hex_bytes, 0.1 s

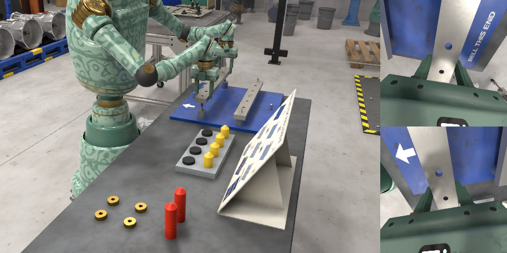R 77 596 1528, 0 100 0, 95 0 -32, 50. L 195 597 1878, 0 100 -1, -95 0 32, 50. Base. Camera 713, 1 44 90, 100 -3 0

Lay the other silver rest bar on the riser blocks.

7FC80C80E800800800A3D800800800800800800A42800800800
